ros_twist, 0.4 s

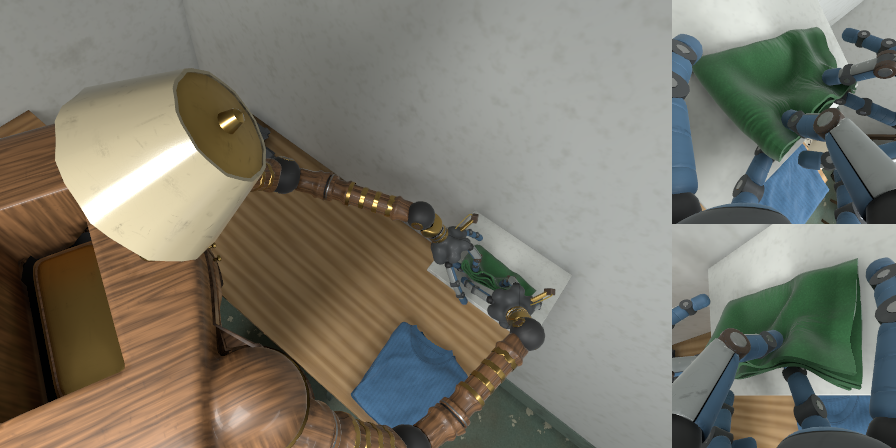R 869 -153 1219, 45 55 -70, -45 -54 -71, 5, tips 0 -15 180, 116 0 177, -4 10 184, -115 0 178. L 825 -51 1220, 51 -54 -67, 46 -49 74, 5, tips 0 10 179, 115 0 177, -4 -15 182, -116 0 177. Base. Camera 114 -361 2520, 26 42 -87, 90 -44 6

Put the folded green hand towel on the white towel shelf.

right_twist: {linear: {x: -0.036, y: 0.024, z: -0.036}, angular: {x: 0.00, y: 0.00, z: -0.07}}
right_gripper: {position: 0.000}
right_thumb: {thumb_x: 0.000, thumb_y: 0.000, thumb_z: 0.000}
right_index: {index_x: 0.000, index_y: 0.000, index_z: 0.000}
right_middle: {middle_x: 0.000, middle_y: 0.000, middle_z: 0.000}
right_ring: {ring_x: 0.000, ring_y: 0.000, ring_z: 0.000}
left_twist: {linear: {x: -0.028, y: 0.027, z: -0.036}, angular: {x: -0.01, y: 0.02, z: -0.06}}
left_gripper: {position: 0.000}
left_thumb: {thumb_x: 0.000, thumb_y: 0.000, thumb_z: 0.000}
left_index: {index_x: 0.000, index_y: 0.000, index_z: 0.000}
left_middle: {middle_x: 0.000, middle_y: 0.000, middle_z: 0.000}
left_ring: {ring_x: 0.000, ring_y: 0.000, ring_z: 0.000}
cmd_vel: {linear: {x: 0.000, y: 0.000}, angular: {z: 0.000}}
